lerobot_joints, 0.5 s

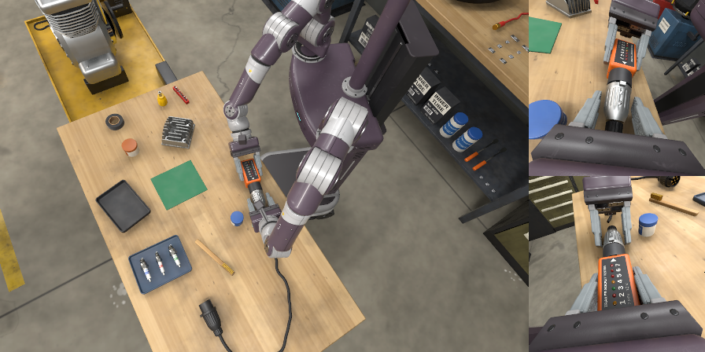R joints -37 17 82 46 -91 -46 -135, 341 226 28, -12 81 -57, 99 15 1, 56. L joints 51 41 35 81 -144 -73 -157, 328 324 25, 6 -82 -57, -99 -14 10, 54. Torso joints 719. Base. Camera 465 681 1060, -15 -39 -91, -98 18 9
{"right_j1.pos": -37.2, "right_j2.pos": 16.9, "right_j3.pos": 81.7, "right_j4.pos": 45.5, "right_j5.pos": -91.0, "right_j6.pos": -45.9, "right_j7.pos": -135.2, "right_grip.pos": 59, "left_j1.pos": 51.2, "left_j2.pos": 40.6, "left_j3.pos": 34.9, "left_j4.pos": 81.2, "left_j5.pos": -144.4, "left_j6.pos": -73.2, "left_j7.pos": -156.9, "left_grip.pos": 57, "t1.pos": 718.7, "forward.pos": 0.0, "left.pos": 0.0, "turn_left.pos": 0.0}

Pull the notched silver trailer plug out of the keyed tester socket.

{"right_j1.pos": -36.8, "right_j2.pos": 16.8, "right_j3.pos": 81.8, "right_j4.pos": 45.8, "right_j5.pos": -91.4, "right_j6.pos": -46.1, "right_j7.pos": -135.3, "right_grip.pos": 49, "left_j1.pos": 50.6, "left_j2.pos": 39.6, "left_j3.pos": 35.4, "left_j4.pos": 82.1, "left_j5.pos": -143.8, "left_j6.pos": -72.1, "left_j7.pos": -157.2, "left_grip.pos": 60, "t1.pos": 718.6, "forward.pos": 0.1, "left.pos": -0.1, "turn_left.pos": 0.0}
